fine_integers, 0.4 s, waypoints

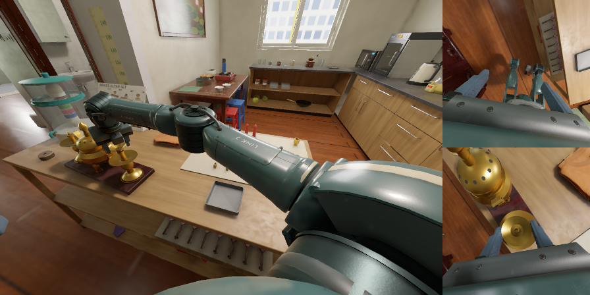R 712 -13 185, 46 8 -88, 16 -99 0, 57. L 314 160 356, 0 0 -100, 0 -100 0, 110. Base. Head -37 36. Camera 99 -53 518, 65 -49 -59, -60 -80 0
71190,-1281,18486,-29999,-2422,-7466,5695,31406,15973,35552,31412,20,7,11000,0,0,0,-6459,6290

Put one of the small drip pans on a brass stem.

71173,-1271,17857,-29992,-2437,-7497,4811,31418,15980,35545,31410,20,6,11000,9,1,1,-6437,6292
